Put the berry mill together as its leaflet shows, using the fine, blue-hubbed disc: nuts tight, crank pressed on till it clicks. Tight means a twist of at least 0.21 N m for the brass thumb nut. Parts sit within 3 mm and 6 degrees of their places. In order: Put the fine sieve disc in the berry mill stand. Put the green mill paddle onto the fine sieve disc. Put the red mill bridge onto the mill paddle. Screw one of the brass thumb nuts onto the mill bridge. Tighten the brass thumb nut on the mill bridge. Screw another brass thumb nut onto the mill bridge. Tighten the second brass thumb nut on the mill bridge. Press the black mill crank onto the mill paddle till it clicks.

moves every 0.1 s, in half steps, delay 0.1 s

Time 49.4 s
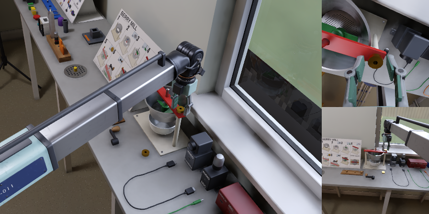C542 R538723503500600499590500455044e520668486

R500500500500344502500
R500500500500342500500
R500500500500342500500
R500500500500342500500
R500500500500344500500
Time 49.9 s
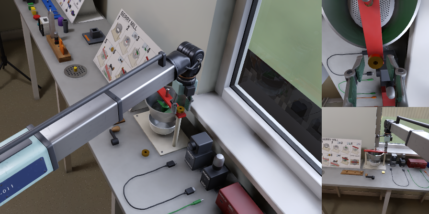C542 R538723503500600500580500559044e520668486

R500500500500344500500
R500500500500344500500
R500500500500360500477
R500500500500442500500
R500500500500536500500
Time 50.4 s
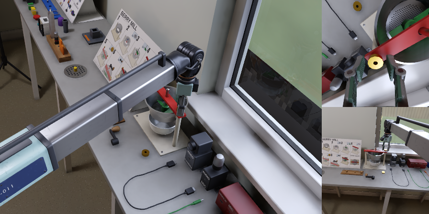C542 R538723503500600500498500600029e520668486

R500500500500610500500
R500500500500644500500
R500500500500656500500
R500500500500658500500
R500500500500660500500
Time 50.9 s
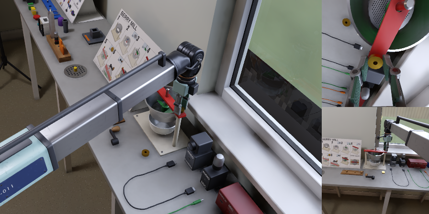C542 R538723503500600500577500564029e520668486

R500500500500660500500
R500500500500660500500
R500500500500660500500
R500500500500660500500
R500500498500662500500
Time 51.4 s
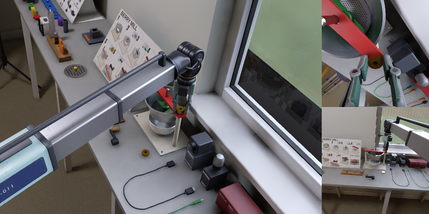C542 R538723503500600500591500459029e521668486

R500500500500662500500
R498500500500662500500
R498500500500660500500
R498500500500660500500
R498500500500660500500
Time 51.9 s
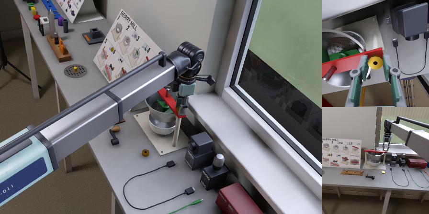C542 R538723503500600500502500400029e521668486

R498500500500660500500
R498500500500660500500
R498500500500660500500
R498500500500662500500
R498500500500662500500
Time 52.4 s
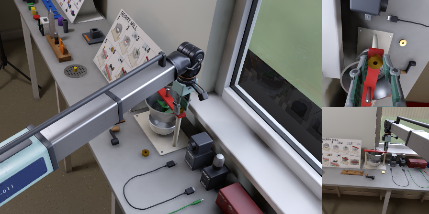C542 R538723503500600500411500455029e520668485

R498500500500662500500
R498500500500652500500
R500500500500610500500
R500500500500562500500
hold
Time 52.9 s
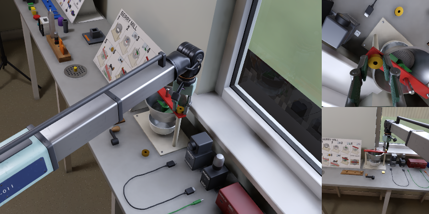C542 R538723503500600500409500542029e520668485

hold
hold
hold
hold
R500500500500450500513
R500500500500402500500
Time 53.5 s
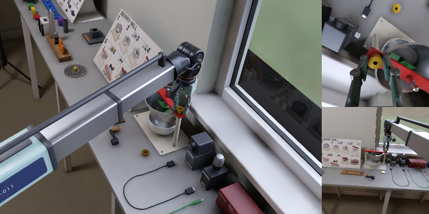C542 R538723503500600500410500544029e520668485

R500500500500362500500
R500500500500348500500
R500500500500342500500
R500500500500340500500
R500500500500340500500
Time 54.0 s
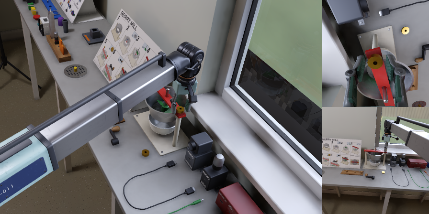C542 R538723503500600500412500453042e520668485

R500500500500340500500
R500500500500340500500
R500500500500340500500
R500500500500338500500
R500500500500338500500
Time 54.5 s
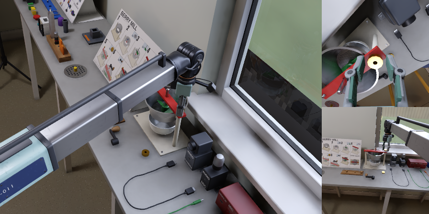C542 R538723503500600500504500400042e520668485

R500500500500340500500
R500500500500340500500
R500500500500340500500
R500500500500340500500
R500500500500340498500
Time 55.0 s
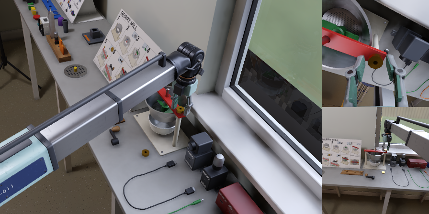C542 R538723503500600500592500461042e521668485

R500500500500340498500
R500500500500338500500
R500500500500338500500
R500500500500340500500
R500500500500340500500
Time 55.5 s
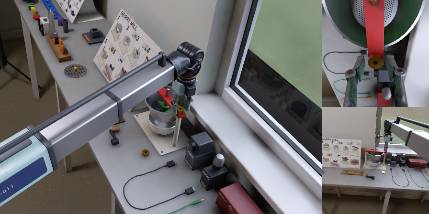C542 R538723503500600500575500566042e520668485

R500500500500340500500
R500500500500356500479
R500500500500438500500
R500500500500534500500
R500502500500608500500
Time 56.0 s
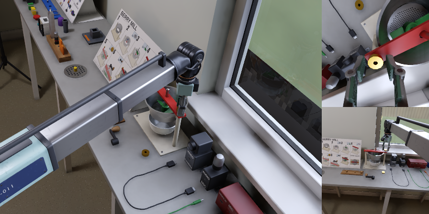C542 R538723503500600500500500600029e520668486

R500502500500644500500
R500502500500656500500
R500502500500660500491
R500502500500660500500
R500502500500660500500
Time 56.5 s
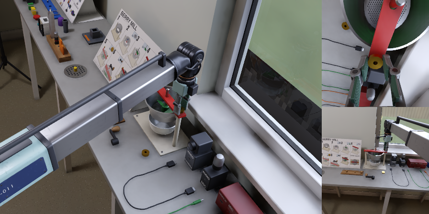C542 R538723503500600500584500555029e520668486

R500502500500660500500
R500502500500662500500
R500502498500662500500
R500502498500660500500
R500502498500660500500
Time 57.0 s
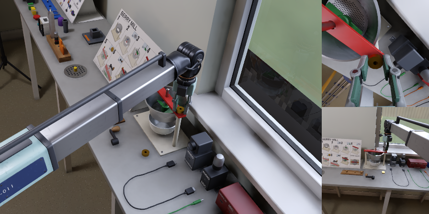C542 R538723503500600500586500448029e520668486

R498502500500660500500
R498502500500662500500
R498502500500662500500
R498502500500660500500
R500502500500660500500
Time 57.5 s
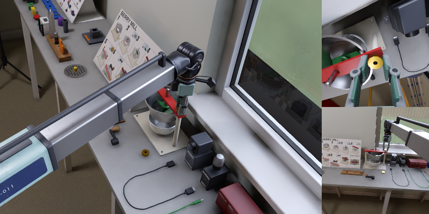C542 R538723503500600500490500400029e520668486

R500502500500660500500
R500502500500660500500
R498502500500662500500
R498502500500662500500
R498502500500662500500
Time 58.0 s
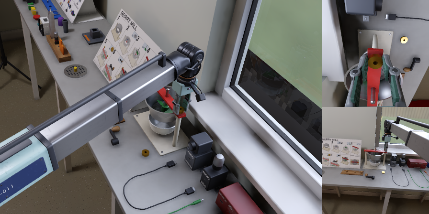C542 R538723503500600500406500465029e520668486

R500502500500652500500
R500502500500610500500
R500502500500562500500
hold
hold
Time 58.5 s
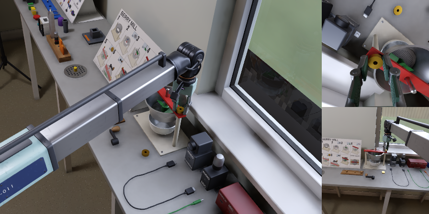C542 R538723503500600500410500544029e521668486

hold
hold
hold
R500502500500450500514
R500502500500400500500
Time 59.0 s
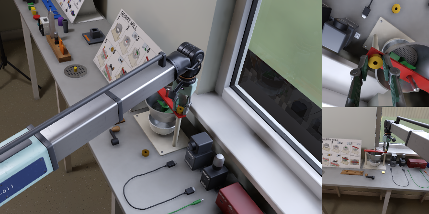C542 R538723503500600500409500541029e521668486

R500502500500360500500
R500502500500344500500
R500500500500340500500
R500498500500340500500
R500498500500340500500
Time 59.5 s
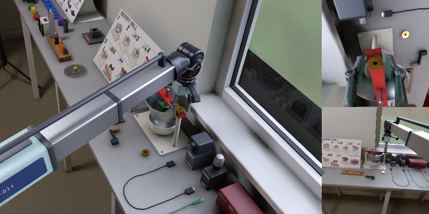C542 R538723503500600500418500443043e520669486

R500500500500340500500
R500500500500340500500
R500500500500340500500
R500500500500340500500
R500500500500340500500
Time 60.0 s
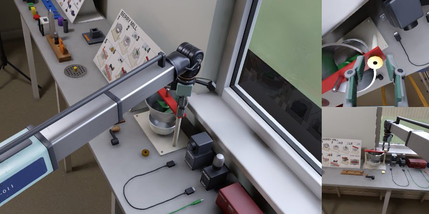C542 R538723503500600500516500401043e520669485

R500500500500340500500
R500500500500340500500
R500500500498340500500
R500500500498338500500
R500500500500338500500
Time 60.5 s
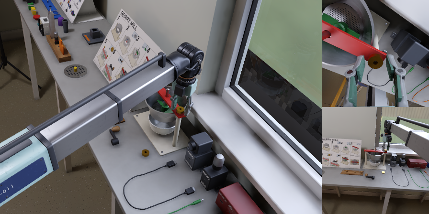C542 R538723503500600500596500471043e520669486

R500500500500340500500
R500500500500340500500
R500500500500340500500
R500500500500340500500
R500500500500340500500
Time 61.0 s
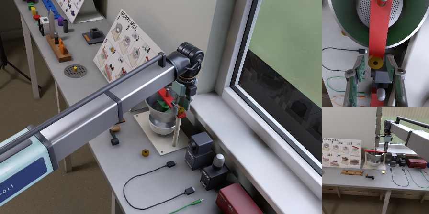C542 R538723503500600500567500574043e520669486

R500500500500340500500
R500500500500356500479
R500500500500438500500
R500500500500534500500
R500502500500608500500
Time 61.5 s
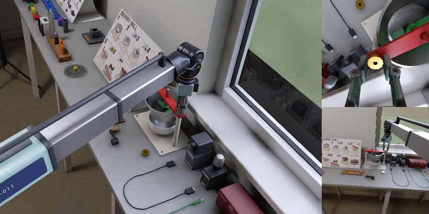C542 R538723503500600500506500600029e520668486

R500502500500644500500
R500502500500656500500
R500502500500660500490
R500502500500660500500
R500502500500660500500
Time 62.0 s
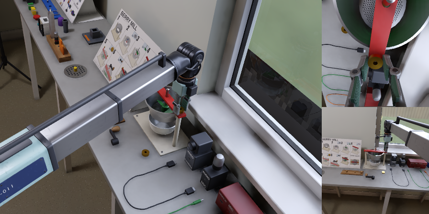C542 R538723503500600500589500545029e520669486

R500502500500660500500
R500502498500660500500
R500502498500660500500
R500502498500660500500
R498502498500662500500
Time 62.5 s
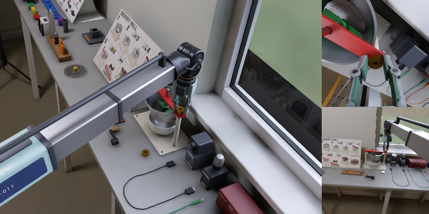C542 R538723503500600500580500439029e520669486

R498502500500662500500
R498502500500662500500
R498502500500660500500
R498502500500660500500
R498502500500660500500
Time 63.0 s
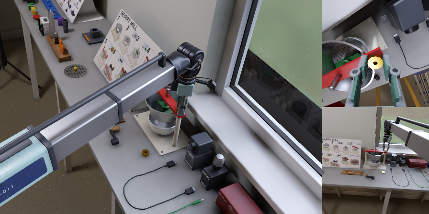C542 R538723503500600500480500402029e520669486

R498502500500660500500
R498502500500660500500
R498502500500660500500
R498502500500662500500
R498502500500662500500
